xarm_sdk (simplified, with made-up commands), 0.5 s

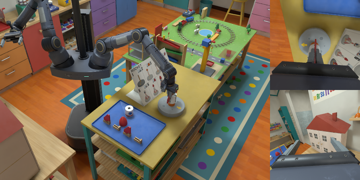R 185 -436 430, 98 18 -7, 18 -98 -10, 110. L 357 679 160, -15 10 -98, -56 -83 0, 5. Base. Camera 1674 497 1328, -76 -3 -65, -5 100 0
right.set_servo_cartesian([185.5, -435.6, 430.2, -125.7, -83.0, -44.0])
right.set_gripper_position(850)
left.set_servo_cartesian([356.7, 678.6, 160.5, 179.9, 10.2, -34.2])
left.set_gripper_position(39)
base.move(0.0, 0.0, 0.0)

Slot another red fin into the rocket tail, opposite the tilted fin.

right.set_servo_cartesian([185.3, -435.9, 430.2, -125.2, -83.0, -44.5])
left.set_servo_cartesian([356.5, 678.7, 134.0, 180.0, 10.1, -34.3])
left.set_gripper_position(0)
base.move(0.0, -0.1, 0.0)
